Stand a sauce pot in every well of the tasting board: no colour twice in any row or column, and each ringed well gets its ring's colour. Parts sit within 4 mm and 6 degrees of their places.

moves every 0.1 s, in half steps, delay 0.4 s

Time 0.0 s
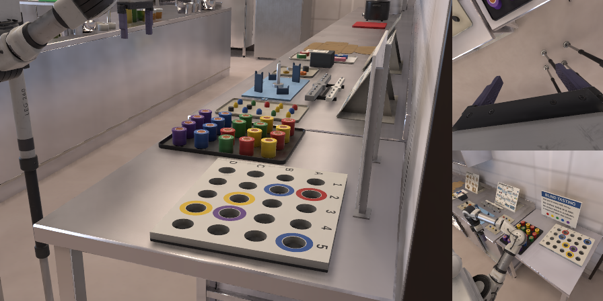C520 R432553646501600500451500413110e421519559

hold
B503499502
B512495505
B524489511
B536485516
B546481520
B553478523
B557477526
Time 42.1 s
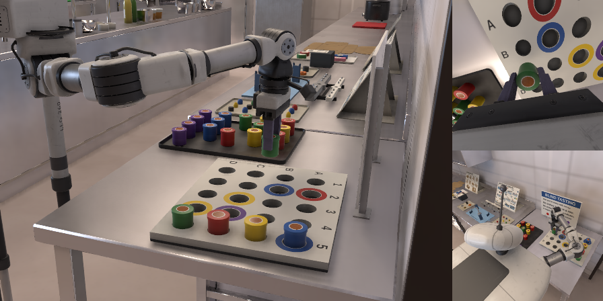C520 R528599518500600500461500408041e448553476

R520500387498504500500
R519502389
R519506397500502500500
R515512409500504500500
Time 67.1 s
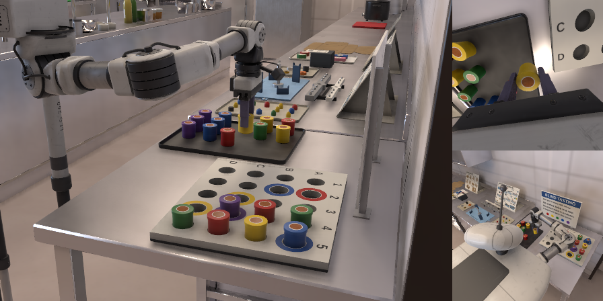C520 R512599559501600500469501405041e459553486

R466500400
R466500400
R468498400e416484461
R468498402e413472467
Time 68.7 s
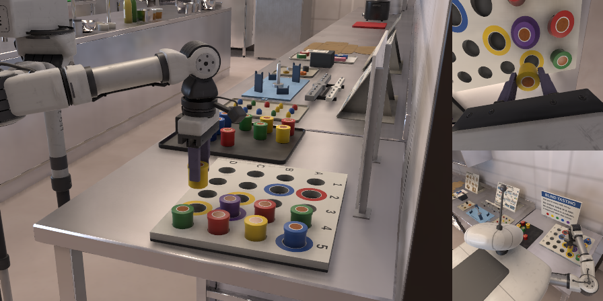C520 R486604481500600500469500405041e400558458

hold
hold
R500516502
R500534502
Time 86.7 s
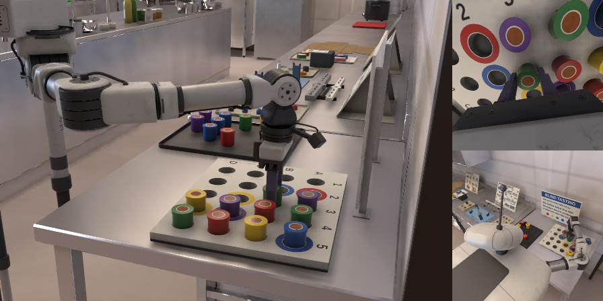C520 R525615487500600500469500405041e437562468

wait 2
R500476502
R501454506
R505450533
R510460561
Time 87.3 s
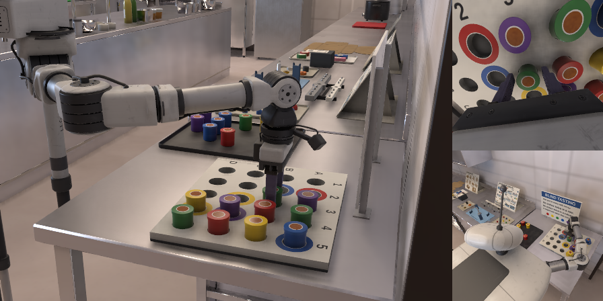C520 R526616487500600500469500405056e437563468

R516476584
R516492598
R515500604
R518500602
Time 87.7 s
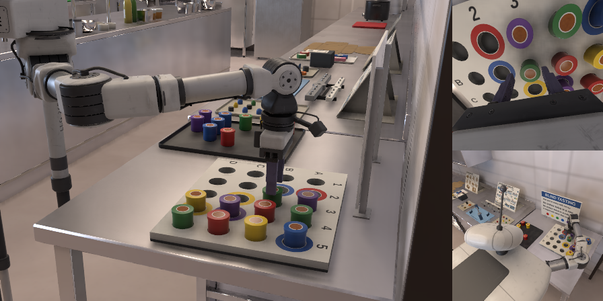C520 R526607492500600500469500405056e440558470

R518500602
R516500602
R516500602
R518500602
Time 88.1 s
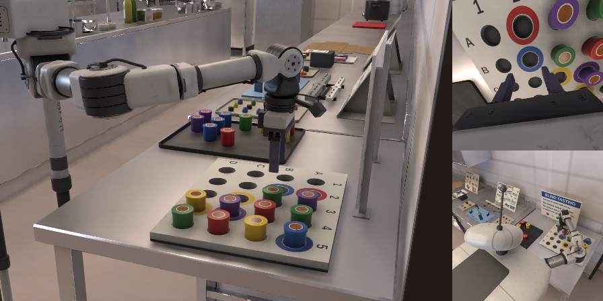C520 R530605515500600500469500405056e449556477

R518500602
R516500602
R516500602
R518500602e547506567
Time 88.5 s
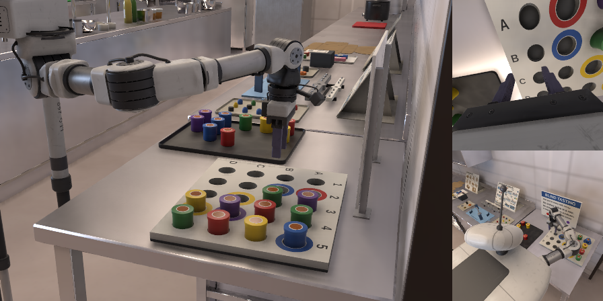C520 R533605535500600500469500405056e460556487

R518500602
R516500602
R516500600
R516500600
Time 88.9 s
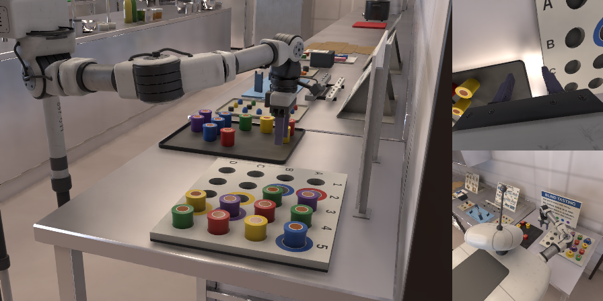C520 R537605557500600500469500405056e471556500

R516500596
R515500586
R511500566
R507502545
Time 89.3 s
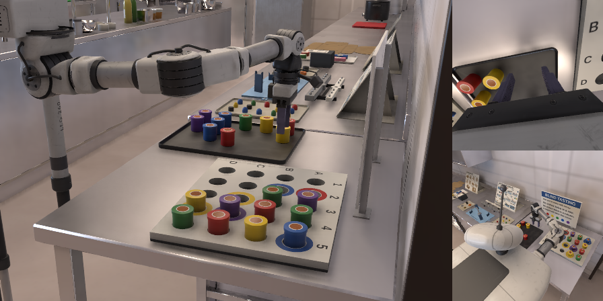C520 R541605582500600500469500405056e479555517

R504512522
R501522506
R500516500
hold
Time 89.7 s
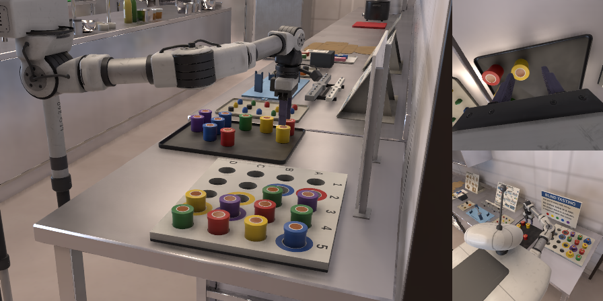C520 R543605596500600500469500405056e483555531

hold
R500500500
hold
R500516500
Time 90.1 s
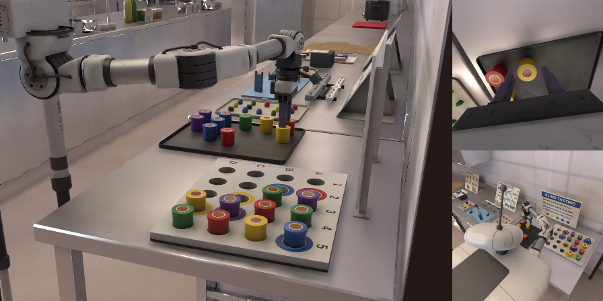C520 R544608598500600500469500405056e483557531

R500542502
R502550502498500500460
R502534502
R500514502
hold
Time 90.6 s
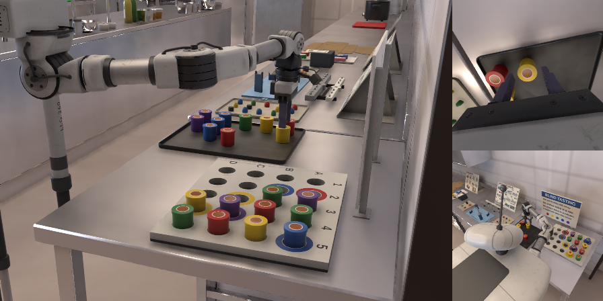C520 R544612598500600500469500405056e483559531

hold
R500500500500500500490
R500500500500500500490
R500498500500500500490
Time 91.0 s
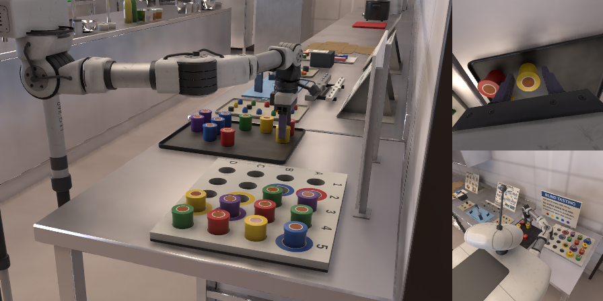C520 R544617599500600500470500405043e483561532

R500480500
R500456498
R499432494
R494424481
R483440448
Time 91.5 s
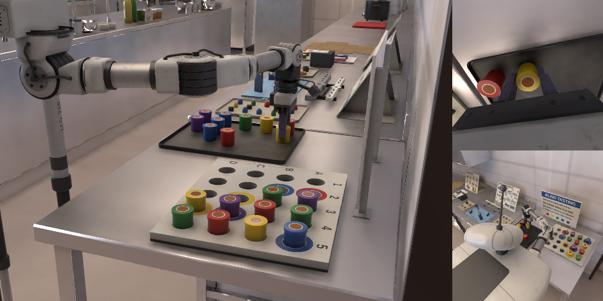C520 R544615599500600500470500405041e483560532

R473464415
R466482396
R463494394
R463500394e456512403
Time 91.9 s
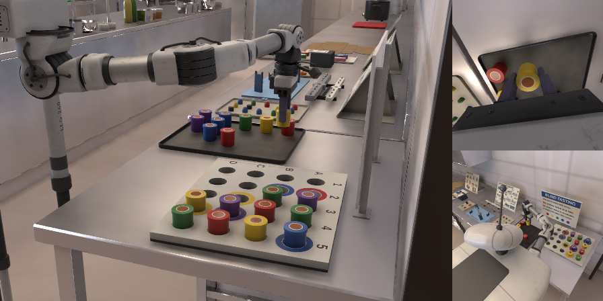C520 R542601593501600499470500405041e482553527

R465502394502500502500e451512409
R465500392e443504412
R463500392e442504420
R463500394
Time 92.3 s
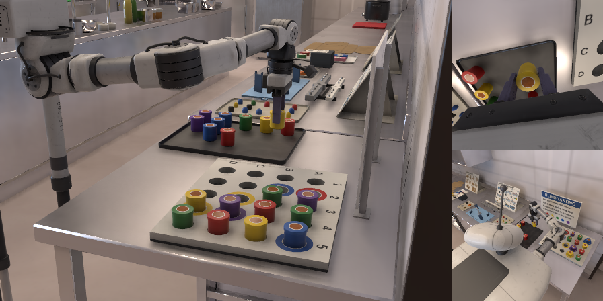C520 R534599571501600499469500405041e473552505

R465500394
R465500394
R465500394
R465500394
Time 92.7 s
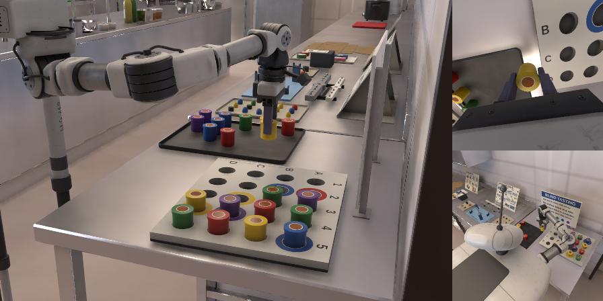C520 R527599547500600500470500405041e460554487

R465500394500500500500
R465500394
R465500394
R466504400
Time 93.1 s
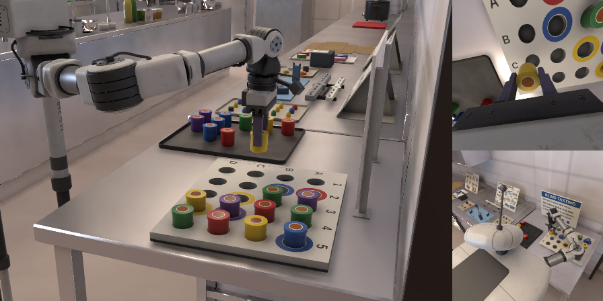C520 R519599524500600500470500405041e445555474

R471512413
R480522440
R489530467
R495532487
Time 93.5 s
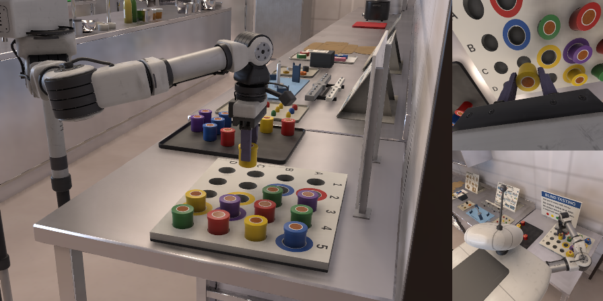C520 R510600499500600500470500405041e429556465

R498526498
R500514500
hold
hold
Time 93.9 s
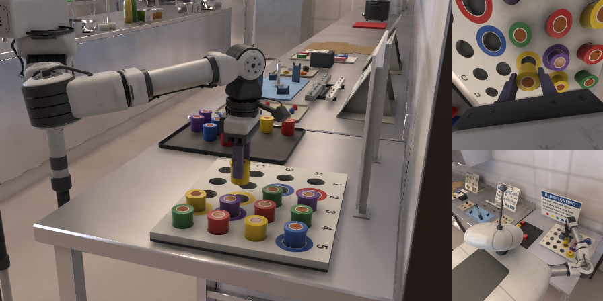C520 R508605492500600500470500405041e424559463

R500500502
R500504502
R502518500
R502534498e500526498
R500540500
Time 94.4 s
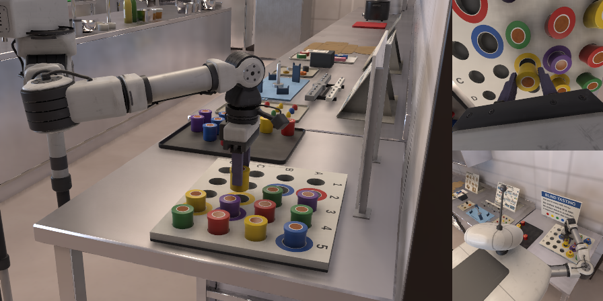C520 R508607492500600500469500405041e423560462

R500536500500500498515
R500522500
hold
hold
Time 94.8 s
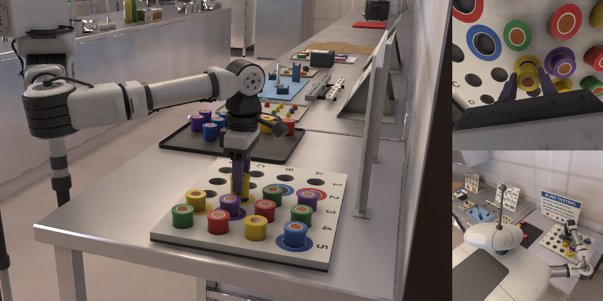C520 R508613492500600500470500405041e423564462

hold
hold
hold
hold
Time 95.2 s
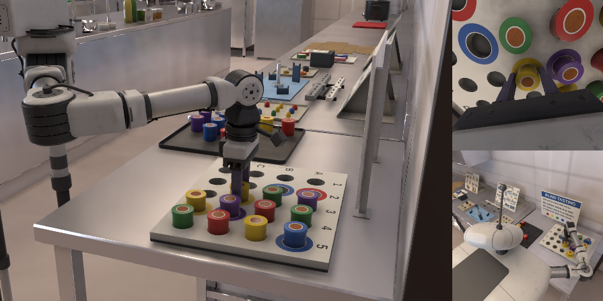C520 R508616492501600500469500405056e423566462

R500474500
R499450506
R494448536
R489458567
R484476593500500502500
R483492607
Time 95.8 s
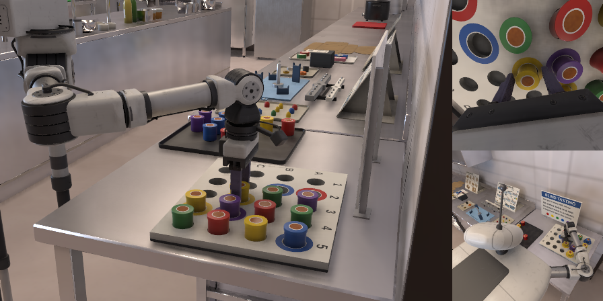C520 R508612492501600500469500405056e423563462

R482500613
R483500611
R481500611
R480500613
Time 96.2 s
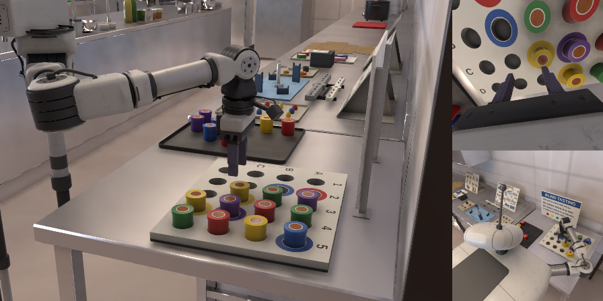C520 R506605508500600500469500405056e429559464

R482500613
R483500611
R483500611
R481500611
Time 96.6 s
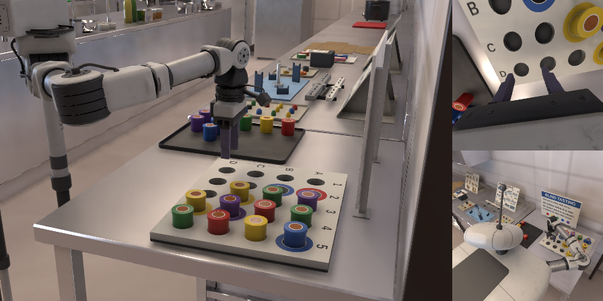C520 R502605533500600500469500405056e440558470

R483500611e568496563
R483500611500500500500e569500571
R482500613e566496577
R483500611
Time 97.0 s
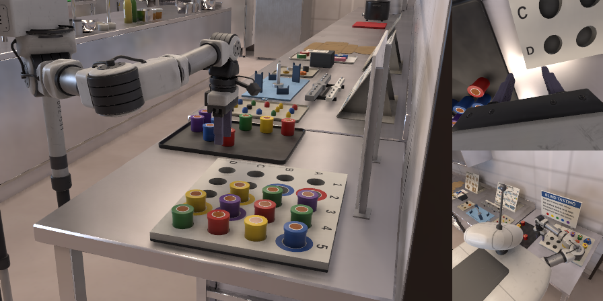C520 R498605557500600500469500405056e454555481

R483500605
R484500593
R489500571
R491502549
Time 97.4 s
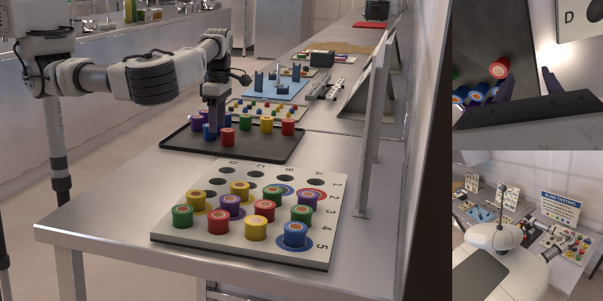C520 R494605584500600499469500405056e469554498

R495512526
R499520508
R500516500
hold
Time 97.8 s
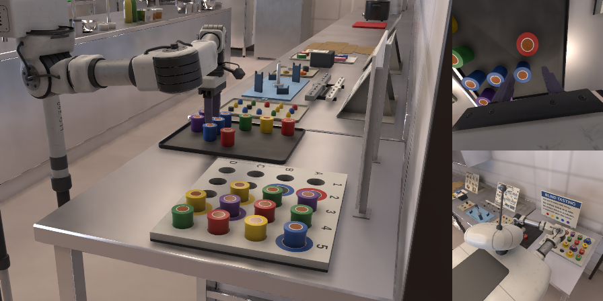C520 R491605600500600500469500405056e476553512

hold
hold
R498526498
R498548498500500500460
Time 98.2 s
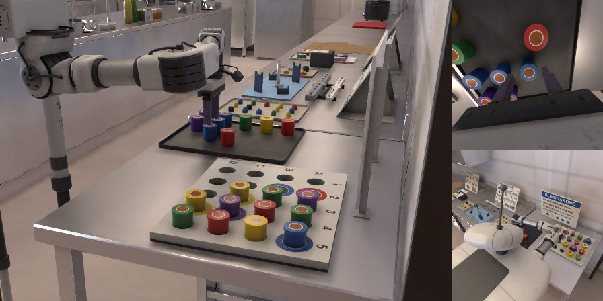C520 R491608602500600500469500405056e477554512

R498542498
R500522498
hold
R500502500
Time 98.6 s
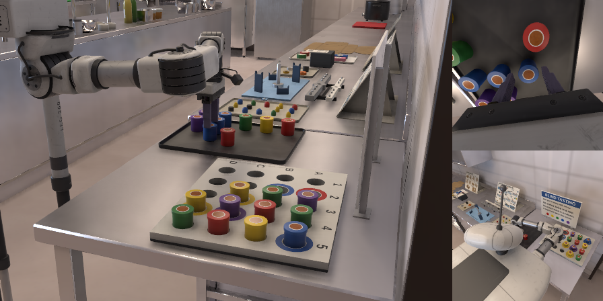C520 R490614601500600500469500405056e477557512

R500502500500500502490
R500502500500500502490
R500500500500500500490
R500482500
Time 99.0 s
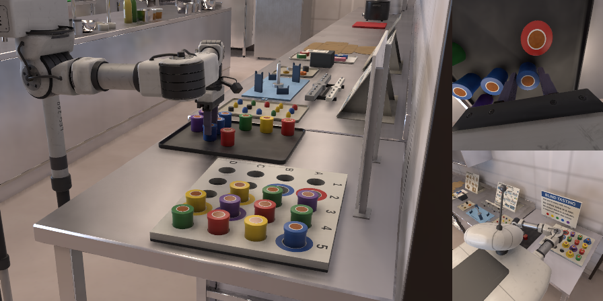C520 R490616601500600500469500405041e477558512

R500460500
R501438494
R502428484
R501440452
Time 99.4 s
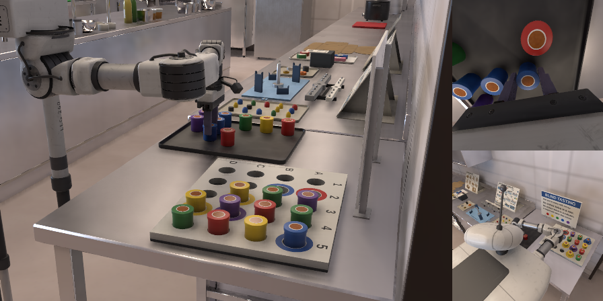C520 R490615601500600500469500405041e477557512

R500462420
R500482401
R500494398e444516414
R501498396
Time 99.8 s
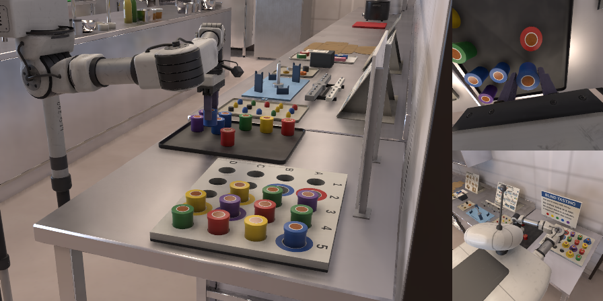C520 R491601594500600500469500405041e474551507

R501500396
R501500396
R501500396
R501500396
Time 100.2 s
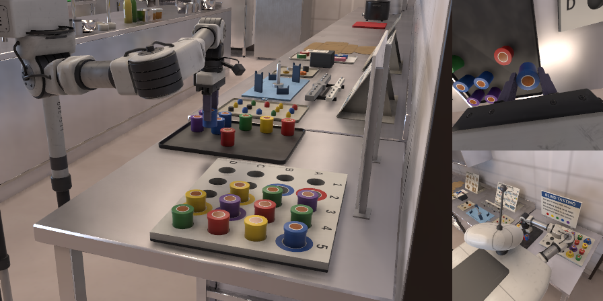C520 R491599574500600500469500405041e462553489

R501500396e419494445
R501500396e415478451
R501500396e420488460
R501500396e423504464
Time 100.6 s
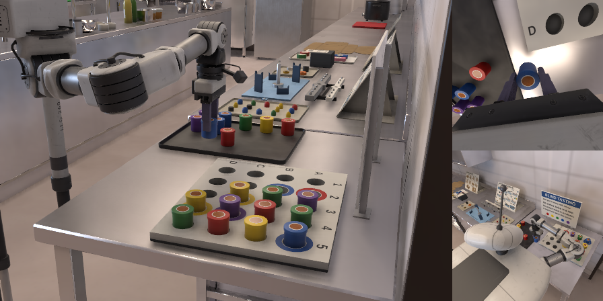C520 R491599551500600500469500405041e446556474

R503500396
R503500396
R500500398
R500506403
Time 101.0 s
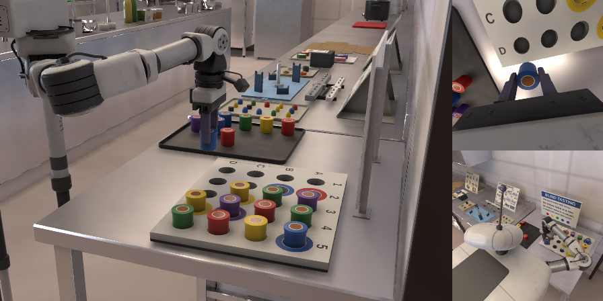C520 R491599528500600500470500405041e428554465

R501514416
R500524442
R501528468
R501528488
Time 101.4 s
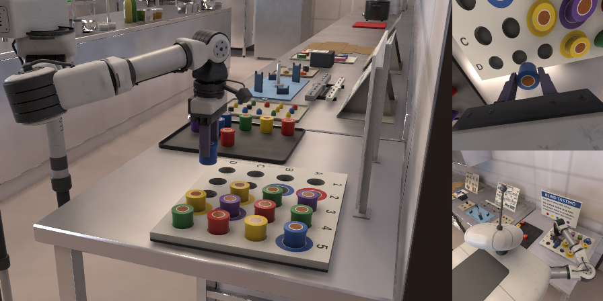C520 R491600506499600500469500405041e415557460

R500526498500500498500
R500516500
hold
hold
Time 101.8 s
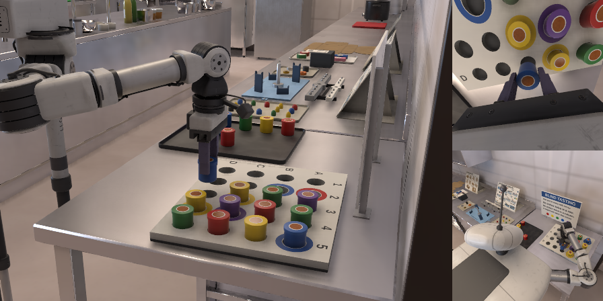C520 R491605498499600500469499405041e411560459

hold
R500516500
R500532500
R500538500
R500536502500500500514
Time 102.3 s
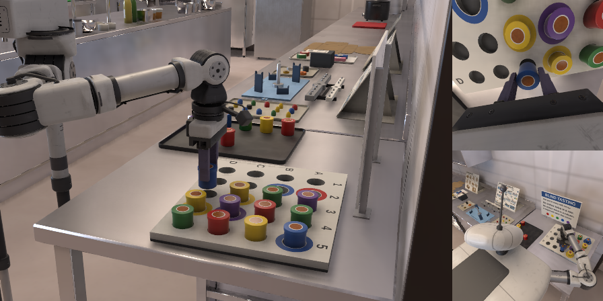C520 R491607498500600500469500405041e410561459

R500522502
hold
hold
hold
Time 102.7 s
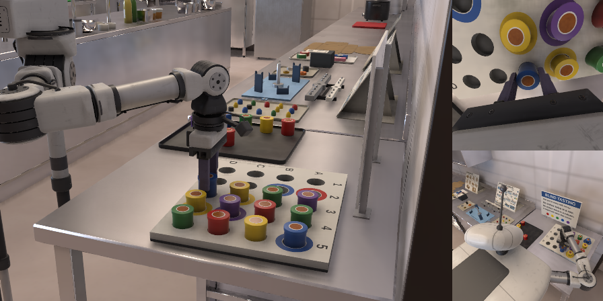C520 R491615498500600500469500405041e410565459

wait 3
R500476500
R501454508
R504452537
R509464567
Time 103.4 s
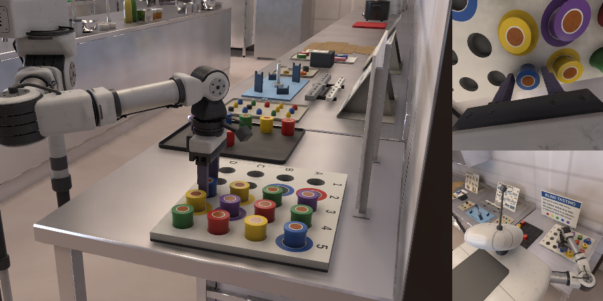C520 R491616498500600500469500405055e410565459

R513480588
R514492600
R513498604
R513500606
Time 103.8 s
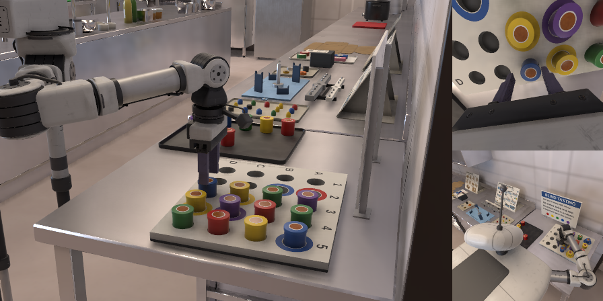C520 R492607503500600500469500405055e415560460

R513502606
R513502606e582500543
R513500604
R515500604
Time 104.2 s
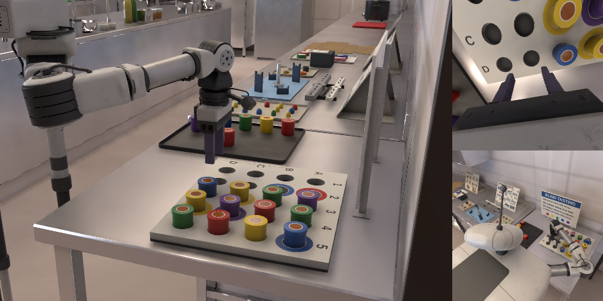C520 R495606525500600499469500405055e430557465

R515500606
R513500606
R513500604
R513500604
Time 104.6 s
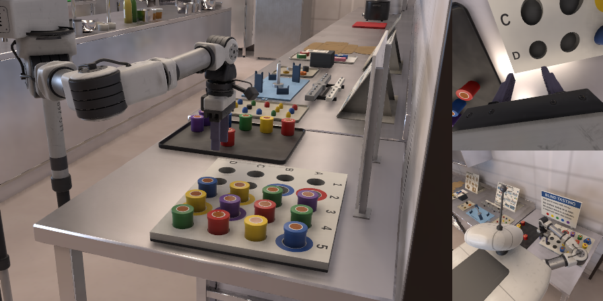C520 R498606548500600500469500405055e448556476

R514500598500500502500
R513500588
R509500569
R505502547
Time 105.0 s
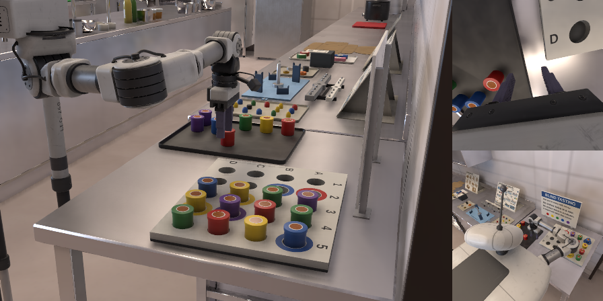C520 R501606571500600500469500405055e464554491

R504512522
R501520508
R500516500
hold
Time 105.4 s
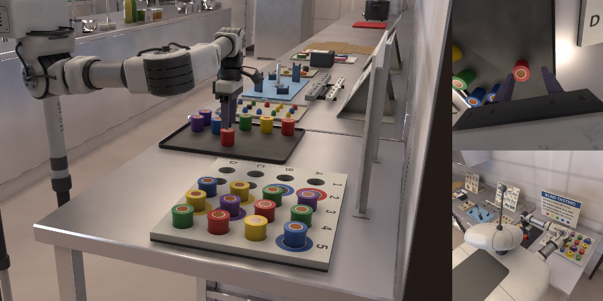C520 R503606588499600499469499405055e473553505

hold
hold
R500524500
R500546500500500498461
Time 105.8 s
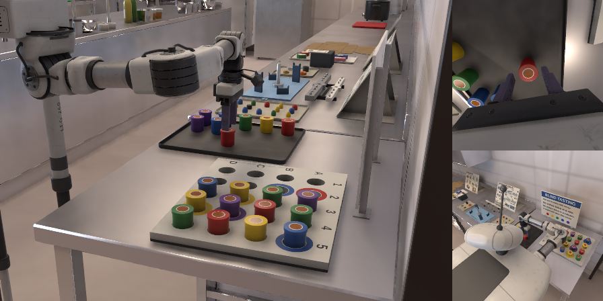C520 R504609590499600500469500405055e473555505

R498542500
R500522500
R500508500
hold
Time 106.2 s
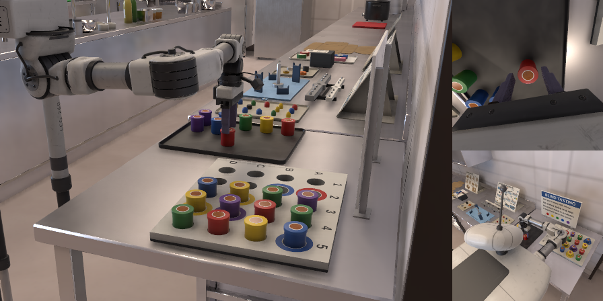C520 R504615590500600500469500405055e474557505

R500500500500500500490
R500500500500500500490
R500498500500500500490
R500482500
